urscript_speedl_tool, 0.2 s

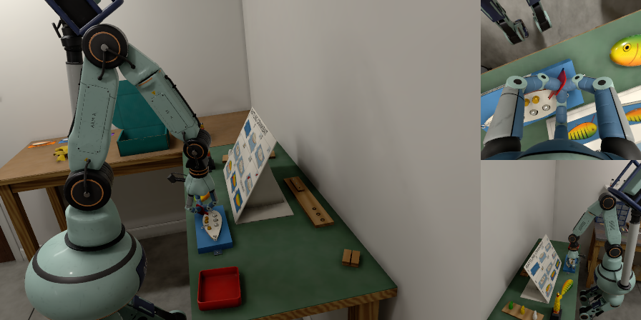R -191 589 985, -12 98 18, 63 -6 77, 0, tips 0 -9 132, 6 5 132, -6 5 132. Base. Camera 625, -4 40 92, 99 10 0

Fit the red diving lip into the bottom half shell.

speedl(in_tool([-0.006, -0.002, 0.015, 0.06, -0.26, 0.00]), a=5)
rq_move(255)
set_thumb([0.000, 0.000, 0.000])
set_index([0.000, 0.000, 0.000])
set_middle([0.000, 0.000, 0.000])
set_base([0.000, 0.000, 0.00])
